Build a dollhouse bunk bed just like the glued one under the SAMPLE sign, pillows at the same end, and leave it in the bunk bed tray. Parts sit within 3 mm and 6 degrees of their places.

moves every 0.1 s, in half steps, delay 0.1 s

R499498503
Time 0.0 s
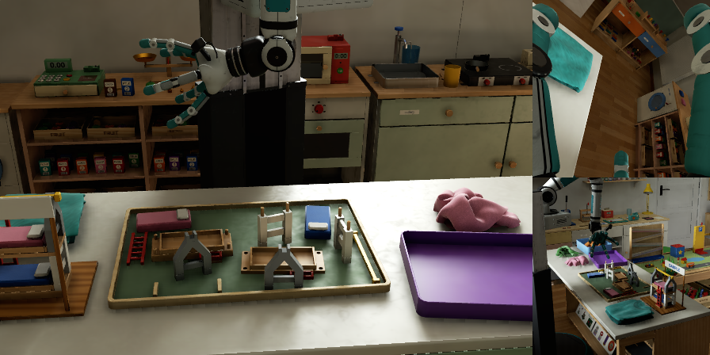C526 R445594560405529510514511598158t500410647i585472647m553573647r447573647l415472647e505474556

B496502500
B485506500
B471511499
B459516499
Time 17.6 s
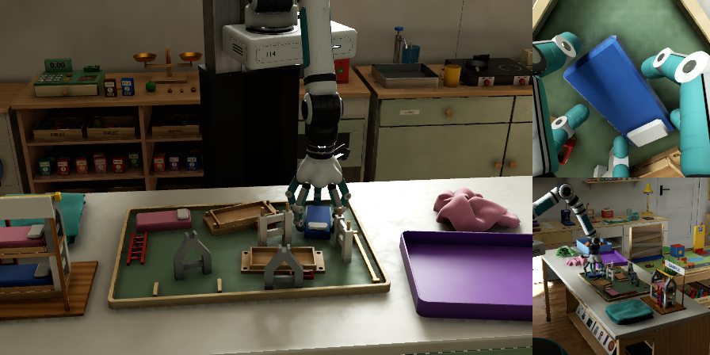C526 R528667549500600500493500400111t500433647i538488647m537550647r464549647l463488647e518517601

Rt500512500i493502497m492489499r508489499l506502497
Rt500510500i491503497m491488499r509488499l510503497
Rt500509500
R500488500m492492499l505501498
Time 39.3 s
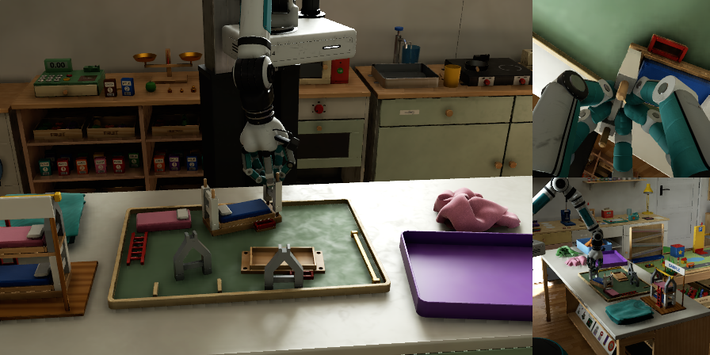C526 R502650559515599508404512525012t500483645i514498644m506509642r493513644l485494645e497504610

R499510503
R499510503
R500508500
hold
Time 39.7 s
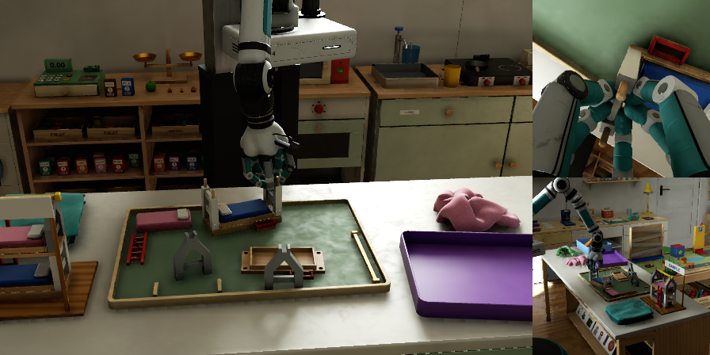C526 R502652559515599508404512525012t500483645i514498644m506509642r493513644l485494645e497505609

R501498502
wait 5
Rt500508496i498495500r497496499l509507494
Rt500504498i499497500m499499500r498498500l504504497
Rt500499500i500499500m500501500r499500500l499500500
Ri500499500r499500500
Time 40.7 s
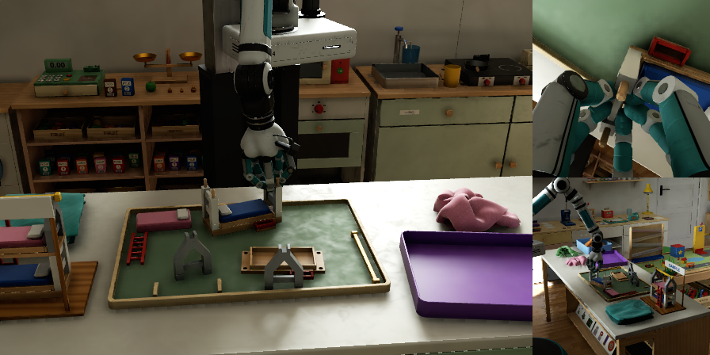C526 R502652559515599508404512525013t500483645i514499644m506509642r494513644l484494645e497505609

Rt500499500i501499500m501501500r499501500
Rl499501500
Rt500499499i502498500m501501499r498502500
Rt500495500i507496501m504505501r495505501l494499500
R500496500t500489500i514493502m508510503r489510502l489498500
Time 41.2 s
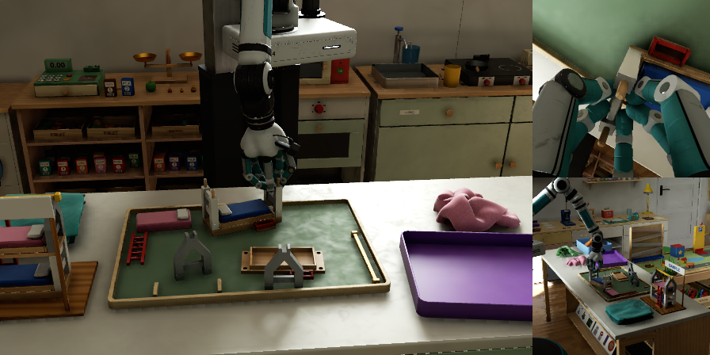C526 R502653559515599508404512525017t500480645i516499643m507511642r493515643l482493646e497505609

R500480500t500484500i519490502m510514504r485514502l483496500
R500460500498498501500t500481500i519491502m511514503r484516502l486496501
R501436491493488503500m510513502r491511501l488496501
R502424478483474507500t500491501i510497501m509512501r494508501l490497501
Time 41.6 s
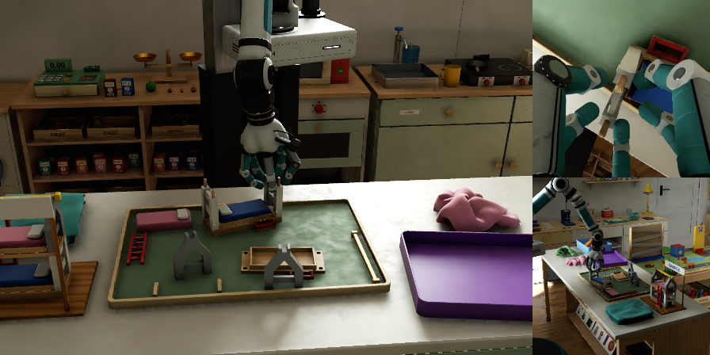C526 R502647558514599507403512523056t500461646i535489646m518526646r477530646l466489646e498500613

R506438459472454511500t500493501i508497501m508511501r496507501l490497501
R507462441464438518500t500492501i510497500m507510500r495508500l489496500
R508480432464428523500t500490500i510496500m507510500r494509500l489496500
R507488431466424524500t500490500i511497500m507509500r494509500l489496500
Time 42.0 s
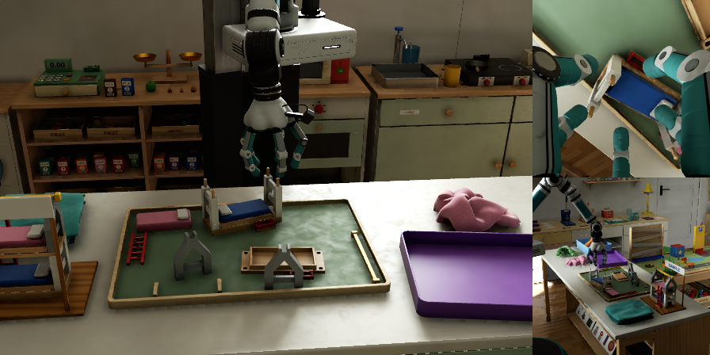C526 R503636547505599489401503485081t500451647i546485647m528539647r472539647l454485647e502495619

R507492429472424522500
R507494424480422521500i504499500
R506500422491420521500m501502500
R506504422502420521500
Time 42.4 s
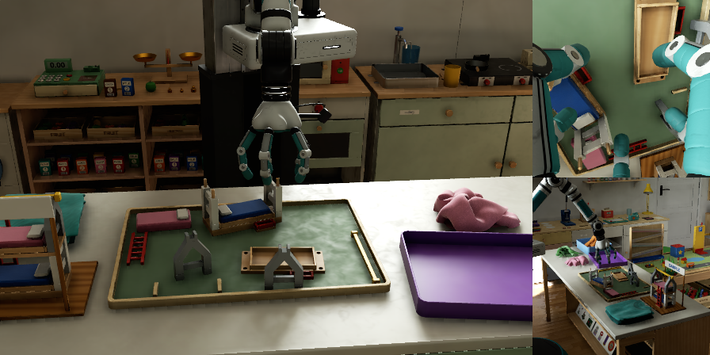C526 R505635531501596473427482434098t500443647i554483647m533546647r467546647l446482647e504499614

R507508424515422518500
R508514426527426515500
R504538434530436510500
R504564445528444506500
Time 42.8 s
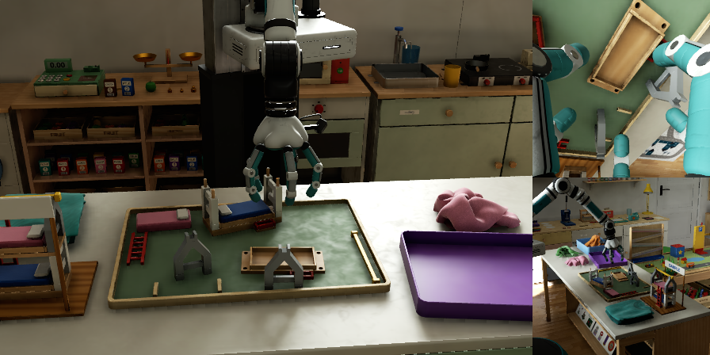C526 R507638515500599487476488404099t500443647i554483647m534546647r467547647l445482647e505515601

R501580465520462503500
R502584482509482501500
R500566496502494499500
R500542500
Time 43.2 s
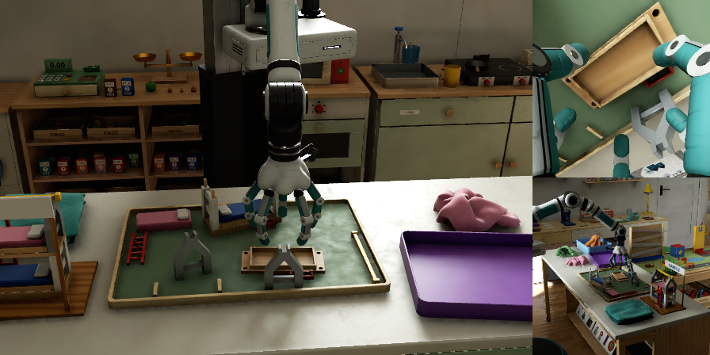C526 R507655508500600501500501400099t500443647i554483647m534546647r467547647l445482647e505534591

R498520501
hold
hold
hold
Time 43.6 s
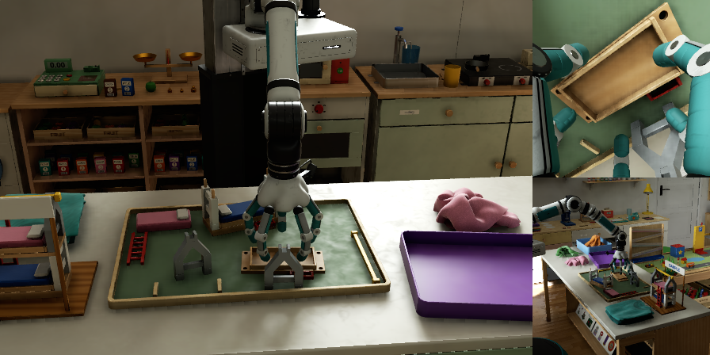C526 R507659508500600500500500400099t500443647i554483647m534546647r467547647l445482647e505536590

R501516502t500503500i497501500m499498500r501498500l503501500
R501534502t500506500i494502500m496495500r503495500l506502500
R501542502t500509500i491503500m494492500r505492500l509503500
R500532500t500511500i490503500m493491500r507491500l510503500
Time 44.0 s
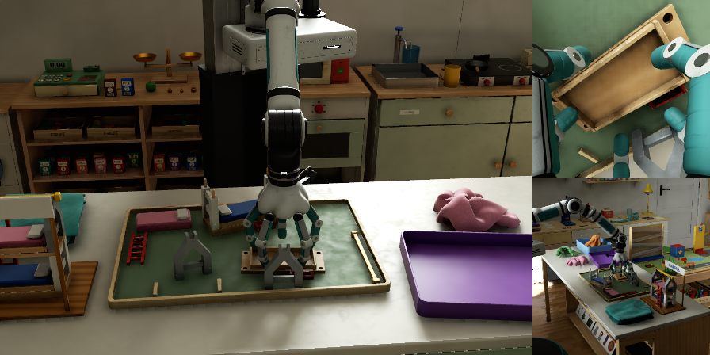C526 R508665508500600500500500400088t500448647i549484647m531542647r469543647l450484647e505540589

R499518503t500511500i489503500m493490500r507490500l511504500
Rt500511500i489503500m493490500r507490500l511504500
Rt500501500m498496500r503496500
Rt500504498i498501498m498496498r502496498l502501498
